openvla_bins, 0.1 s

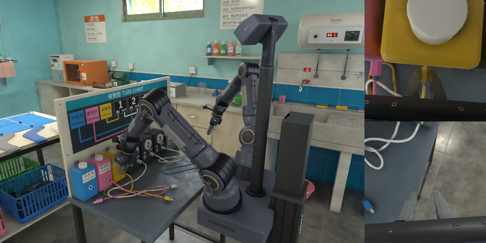R 174 68 1665, -34 87 35, 17 -31 94, 30. L -299 248 1290, -30 83 47, 54 -26 80, 16. Base. Camera 691, -1 -95 -31

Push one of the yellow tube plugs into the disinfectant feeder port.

128 128 128 128 128 128 71 126 128 129 128 128 128 0 128 128 128
